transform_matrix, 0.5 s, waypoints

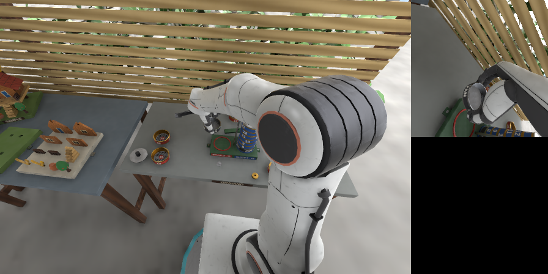R 608 206 128, 5 -26 -97, 99 12 2, 83, tips 22 12 177, 34 116 178, 9 117 178, -15 60 80, -31 59 72. Base. Camera 17 167 736, 63 8 -77, 12 -99 0
matrix: -0.108 0.993 0.050 0.608 0.959 0.117 -0.257 0.206 -0.261 0.020 -0.965 0.128; gripper: 0.083; thumb: 0.022 0.012 0.177; index: 0.034 0.116 0.178; middle: 0.009 0.117 0.178; ring: -0.015 0.060 0.080; little: -0.031 0.059 0.072
base: 0.000 0.000 0.000

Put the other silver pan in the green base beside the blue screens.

matrix: -0.008 1.000 0.003 0.553 0.962 0.009 -0.272 0.155 -0.272 0.001 -0.962 0.110; gripper: 0.070; thumb: 0.023 0.040 0.174; index: 0.032 0.102 0.176; middle: 0.009 0.101 0.175; ring: -0.015 0.061 0.079; little: -0.030 0.059 0.072
